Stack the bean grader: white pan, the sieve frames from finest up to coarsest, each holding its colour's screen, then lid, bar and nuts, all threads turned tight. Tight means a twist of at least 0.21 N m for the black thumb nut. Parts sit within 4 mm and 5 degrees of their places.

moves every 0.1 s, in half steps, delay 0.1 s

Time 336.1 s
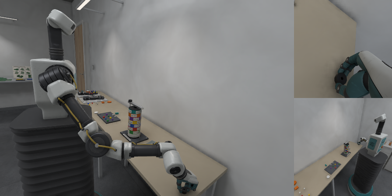C515 R553645387500600500590500544021t515529624i523565625m506566624r491540560l479539555e453585383

R498436502
R499412506500498500500i499489497r500501498l500501498
R501398518500494500500
R506396531500488500500
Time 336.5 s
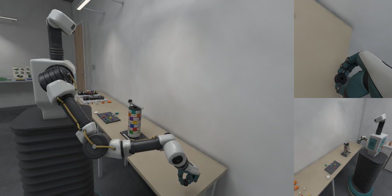C515 R553629389500600500589500546021t515530623i524565625m506566625r491540557l479540552e453584379

R508398542500486500500r499501499l500501499
R509400546500484500500
R509400548502484500500
R508400544502486500500r500502499l500501499
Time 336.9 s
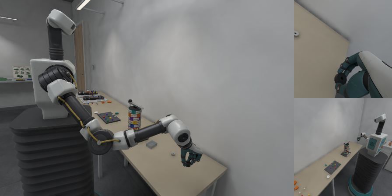C515 R555612396500600500584500554021t515530623i524565625m506566625r490541557l478541551e457581380

R505410537500488500500
R504430529500490500500
R501456518500492500500
hold
